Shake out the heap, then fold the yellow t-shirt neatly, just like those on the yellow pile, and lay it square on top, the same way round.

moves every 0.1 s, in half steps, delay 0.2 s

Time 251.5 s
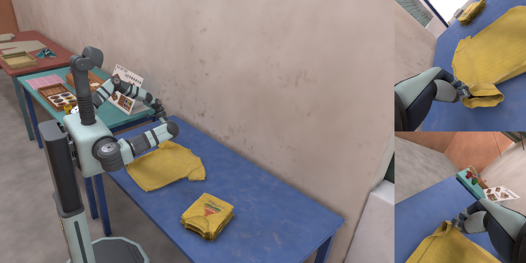C530 R403771632479597509442480579000t511537604i518539604m503543605r490538602e472685573 L455758684492599492418498557000t513468605i518458606m504459605r490462602e383673681

L503494492
hold
hold
hold
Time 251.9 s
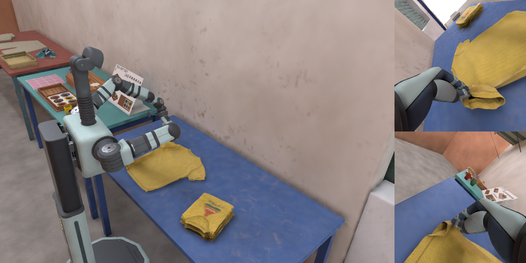C530 R404770631477597510442478579000t511537604i518539604m503543605r490538602e473686571 L457755682490599492420497560000t513468605i518458606m504459605r490462602e385671679

hold
hold
hold
R500500496
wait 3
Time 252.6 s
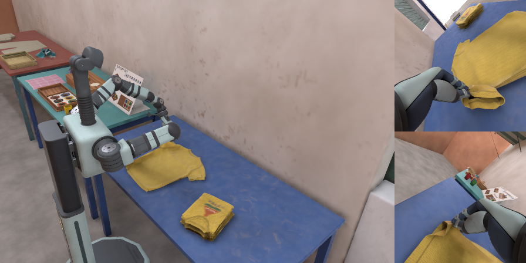C530 R404770630477597510442478579000t511537604i518539604m503543605r490538602e473686571 L457756682490599492420497559000t513468605i518458606m504459605r490462602e385671679

hold
R500496496 L501496493
R501494493503500501500 L505492488501502502500
R506490490 L511484481503506501500
R510488484504500503500 L516480474503508501500
R512488480506500504500 L522482464502510504500
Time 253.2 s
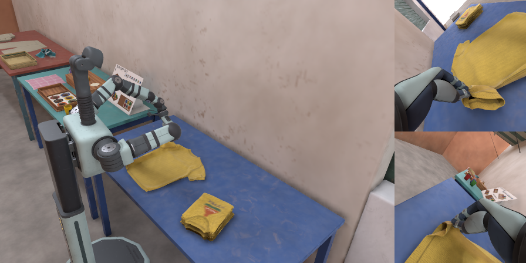C530 R404770630477597511443477579000t511537604i518539604m503543605r490538602e474686570 L458755680490599493420496560000t513468605i518458606m504459605r490462602e386671679

R513490478506500504500 L529484456502512504500
R517492476506500504500 L535488449504514503500
R518496473507500505500 L537494445504516503500
R519500470507500505500 L540500442504516504500
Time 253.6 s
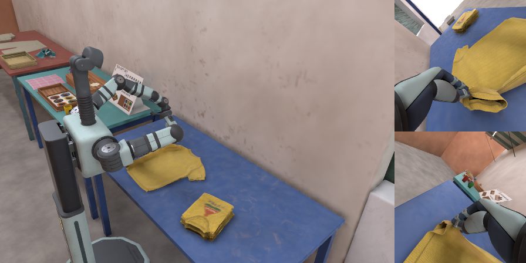C530 R407767626475596515443473578000t511537604i518539604m503543605r490538602e477685565 L463751673487599495426494567000t514468605i518458606m504459605r490462602e391668675

R520504470507500505500 L542508436504518504500
R520506470507500505500 L542518436504518503500
R519510470507500505500m502486492 L539526440504518503500
R516514474508500507500 L536534446505518502500
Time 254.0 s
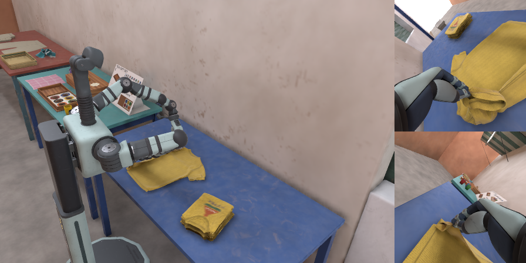C530 R412768620471594520444467576000t511537604i518539604m503543605r490538602e482688557 L472752661484599500435490575000t514468605i518458606m504460605r490462602e401669668

R514518475508500507500 L533542450505518502500
R512522478507500505500 L528548457505518502500i497525485
R510522484507500505500 L522552464505518502500
R509522487507500505500 L514552475504516503500
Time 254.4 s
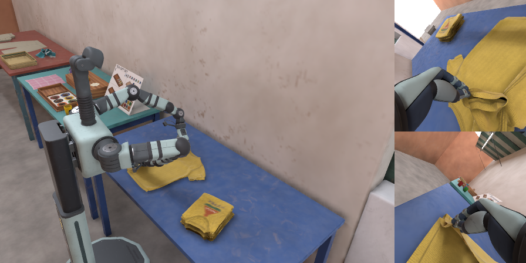C530 R415771615467591525446460574000t511537604i518539604m503543606r490538602e485693549 L480760649482598506446485583000t514468605i518458605m504460604r490462602e412676659

R506520490506500504500 L511548481503514501500
R502518495505500502500 L505540488504512500500
R499514498504500503500 L500532491504510500500
R499510498 L498524496503506501500
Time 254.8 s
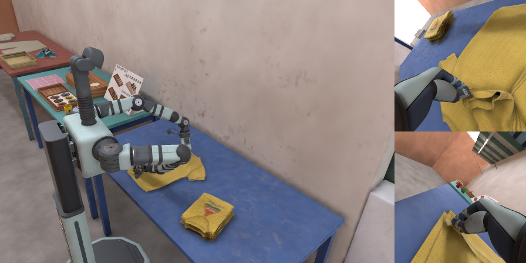C530 R417776613464588530448455572000t511537604i518539604m503543606r490538602e486699545 L484772645481598511457482588000t514468605i518458605m504460604r490462602e420688651

R499506498503500501500 L497516499500504500500
L496508497500504500500
R497502499 L496504497
hold
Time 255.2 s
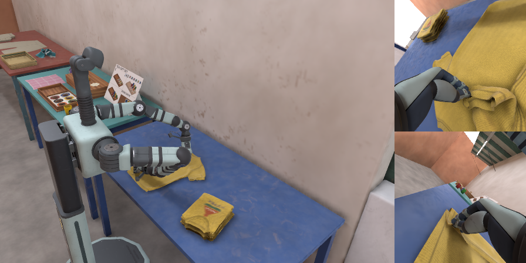C530 R417778613463587531448452571000t511537604i518539604m503543606r490538602e486702544 L484777644481597513461481590000t514468605i518458605m504461604r490462602e421694647

L496500500
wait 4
R496498502 L496498500
L495498503
hold
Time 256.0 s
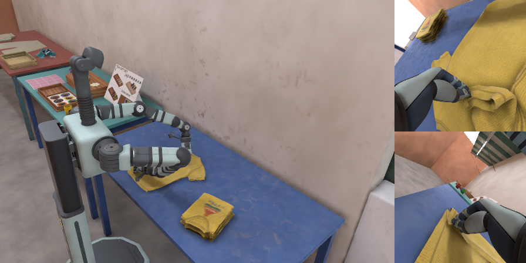C530 R417778613463587531448452571000t511537604i518539604m503543606r490538602e486702544 L484777644481597513461480590000t514468605i518458605m504461604r490462602e422695647

hold
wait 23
R497498499 L498496496
R498496496 L501494493
R501494493 L504490491
